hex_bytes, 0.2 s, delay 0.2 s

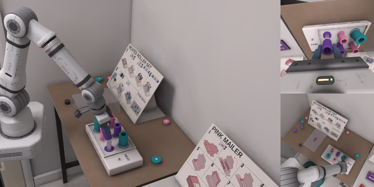R -104 925 1078, 21 97 10, -44 0 90, 36. Base. Camera 1085, 3 56 83, 100 -5 0

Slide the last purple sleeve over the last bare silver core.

7E87FF820800800800FFF800800800
